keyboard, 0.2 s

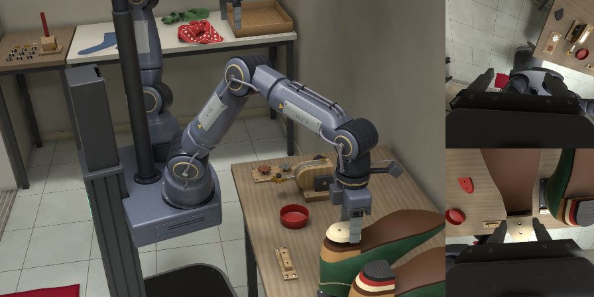R 227 761 938, 0 100 1, 12 1 -99, 56. L -9 526 1723, 0 100 0, 35 0 -94, 110. Base. Camera 990, -3 50 86, 100 7 0

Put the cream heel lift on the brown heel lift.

R> d1 f5 x10
